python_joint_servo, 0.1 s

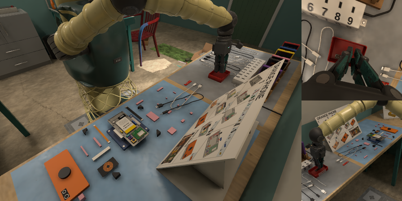R joints 121 -9 66 81 -63 -69 79, 693 327 56, 18 -1 -98, 1 -100 1, 8. Torso joints 419. Base. Camera 947 -449 480, -53 52 -67, 70 71 -1
arm.servo_j([2.120, -0.149, 1.154, 1.408, -1.099, -1.206, 1.381])
arm.gripper.move(0.008)
torso.move(0.419)
base.move(0.000, 0.000, 0.000)

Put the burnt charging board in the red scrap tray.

arm.servo_j([2.109, -0.152, 1.143, 1.417, -1.110, -1.189, 1.392])
arm.gripper.move(0.000)
